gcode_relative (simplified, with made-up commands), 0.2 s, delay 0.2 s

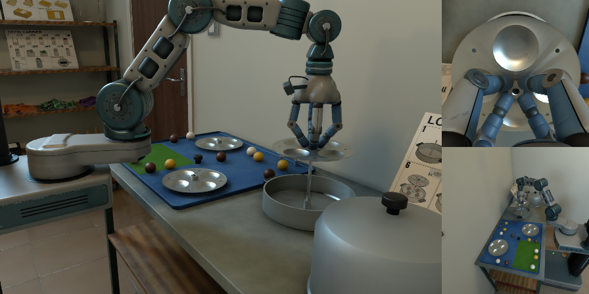R 573 -338 1005, 0 0 -100, 68 73 0, 16, tips 0 -17 157, 18 0 157, 0 18 156, -17 0 157. Base. Camera -79 -905 1243, 54 79 -29, 83 -56 1

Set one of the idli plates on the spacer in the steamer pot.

G91 G1 X-0.4 Y1.0 Z-12.7 A0.3 B0.4 C-0.5 S0.5
